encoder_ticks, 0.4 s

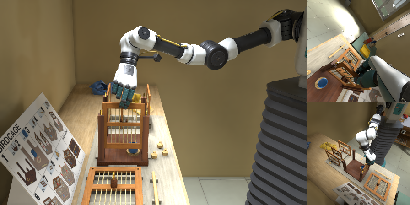R joints 63 16 45 38 -89 -76, 662 -327 259, 17 -14 -98, 44 89 -5, 2, tips 15 37 126, 20 55 126, 4 54 125, -9 40 66, -21 39 59. Torso joints 446. Base. Camera 1132 508 621, -54 -76 -34, -82 56 5
2766,2234,2559,2476,1041,1188,2,15,37,126,20,55,126,4,54,125,-9,40,66,-21,39,59,446,0,0,2048

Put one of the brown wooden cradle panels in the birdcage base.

2754,2228,2481,2479,1117,1136,0,15,51,121,20,49,124,5,47,122,-9,40,66,-21,39,59,446,0,0,2048
